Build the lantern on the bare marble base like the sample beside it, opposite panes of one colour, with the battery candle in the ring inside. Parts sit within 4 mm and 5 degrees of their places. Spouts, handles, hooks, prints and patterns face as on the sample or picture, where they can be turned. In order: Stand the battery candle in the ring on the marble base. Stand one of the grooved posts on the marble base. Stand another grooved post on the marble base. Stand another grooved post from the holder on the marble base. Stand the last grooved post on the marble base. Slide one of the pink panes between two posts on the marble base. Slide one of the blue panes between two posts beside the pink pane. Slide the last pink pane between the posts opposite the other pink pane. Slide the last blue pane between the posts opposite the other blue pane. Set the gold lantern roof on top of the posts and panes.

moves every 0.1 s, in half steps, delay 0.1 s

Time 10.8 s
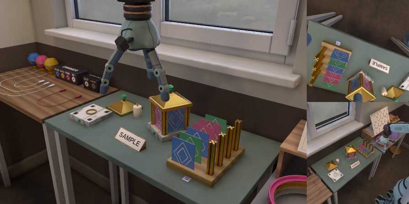C524 R491559406500600500432500574142t500418647i571541647m429541647e433457355

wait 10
B504502501
B513507505
B525513510
B536520514
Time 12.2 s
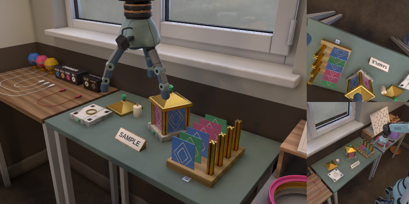C524 R492558409501600501432500573142t500418647i571541647m429541647e434457358

B546525517
B552529520
B554530521
B552529520
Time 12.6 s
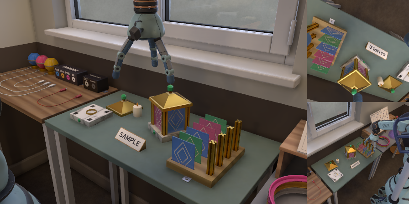C524 R495559436500600500428500569142t500418647i571541647m429541647e439457378

B548526518
B540522516
B531517513
B519511508
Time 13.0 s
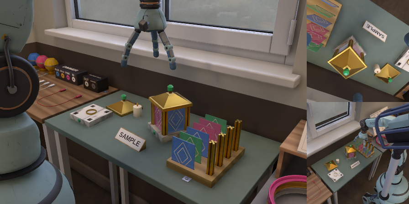C524 R497559462500600500424500565142t500418647i571541647m429541647e444457402

hold
hold
hold
hold
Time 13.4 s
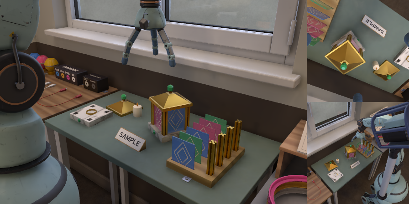C524 R497558465500600500424500565142t500418647i571541647m429541647e445457408

hold
hold
hold
R500500500t500501500i499500500m501500500
